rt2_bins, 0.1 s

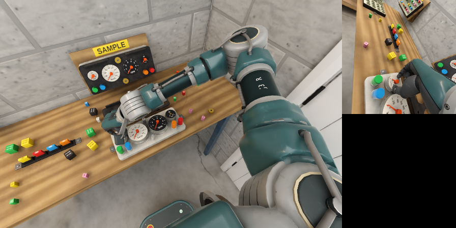R 455 36 60, 1 0 -100, 59 80 1, 12, tips 15 28 125, 15 66 125, 6 44 72, -10 40 65, -21 39 59. Base. Camera 119 -34 598, 51 -24 -82, -43 -90 0

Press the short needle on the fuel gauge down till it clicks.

0 128 128 128 128 128 128 222 128 128 128 128 128 128 128 128 128 128 128 128 128 128 128 128 128 128
